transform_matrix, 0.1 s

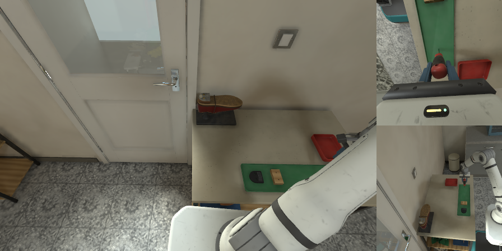R 395 -431 174, -1 1 -100, 100 5 -1, 34. Base. Head 5 50. Camera -1 157 820, 64 5 -77, 8 -100 0
matrix: -0.049 0.999 -0.010 0.395 0.999 0.049 0.008 -0.431 0.009 -0.010 -1.000 0.174; gripper: 0.034
base: 0.000 0.000 0.000
head: 0.081 0.880

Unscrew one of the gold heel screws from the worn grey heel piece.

matrix: -0.031 0.999 -0.006 0.397 0.999 0.031 0.009 -0.426 0.009 -0.005 -1.000 0.183; gripper: 0.024
head: 0.082 0.877
